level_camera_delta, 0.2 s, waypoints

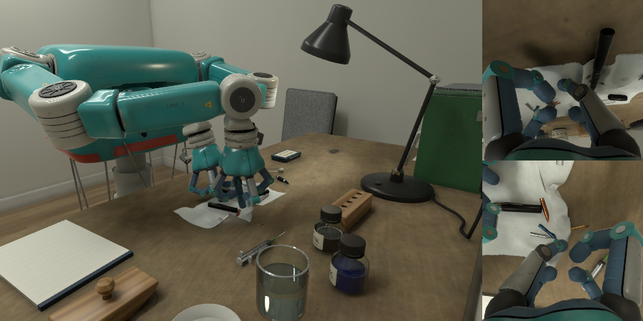R 2 268 555, 2 99 11, 37 9 -92, 6, tips 0 0 123, 19 0 91, 0 20 91, -19 0 91. L -50 302 658, 29 95 -15, -3 16 99, 6, tips 0 0 123, 20 0 91, 0 -19 91, -19 0 91. Camera 315, 0 31 95, 100 1 0

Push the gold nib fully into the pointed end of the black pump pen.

R500500500500500500499t500500500i500500500m500500500r500500500 L500497500500500500505t500504502i500500500m500499500r500500500
